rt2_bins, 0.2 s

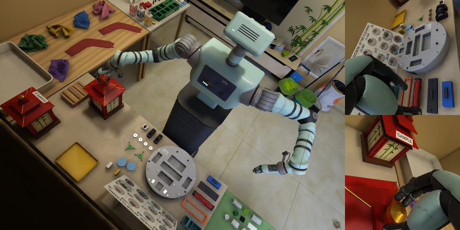R 310 -552 293, -1 -1 -100, 70 -71 0, 35, tips 13 15 104, 21 62 105, 5 63 105. L 172 465 335, 0 -1 -100, -64 77 -1, 18, tips 13 -18 104, 13 -60 106, 5 -37 63. Base. Camera 821 82 1320, -51 -15 -85, -59 77 22

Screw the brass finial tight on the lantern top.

0 128 129 127 128 128 210 144 128 128 128 127 129 128 128 128 128 128 128 128 128 128 128 198 128 128 128 128 128 128 128 128 128 128 128 128
